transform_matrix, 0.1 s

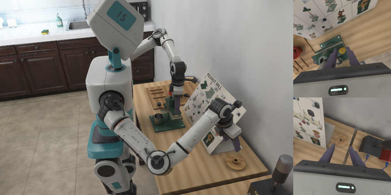R 573 -334 181, 39 16 -91, 36 -93 0, 60. L 387 -10 148, 0 1 -100, -15 -99 -1, 39. Base. Camera 171 -1033 924, 4 83 -56, 100 -7 -3
right matrix: 0.847 0.359 0.392 0.573 0.324 -0.933 0.155 -0.334 0.422 -0.004 -0.907 0.181; gripper: 0.060
left matrix: 0.988 -0.153 0.005 0.387 -0.153 -0.988 0.009 -0.010 0.003 -0.010 -1.000 0.148; gripper: 0.039
base: 0.000 0.000 0.000

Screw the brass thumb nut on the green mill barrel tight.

right matrix: 0.847 0.360 0.392 0.573 0.324 -0.933 0.155 -0.333 0.422 -0.004 -0.907 0.181
left matrix: 0.944 0.329 0.005 0.387 0.329 -0.944 0.003 -0.010 0.005 -0.001 -1.000 0.148
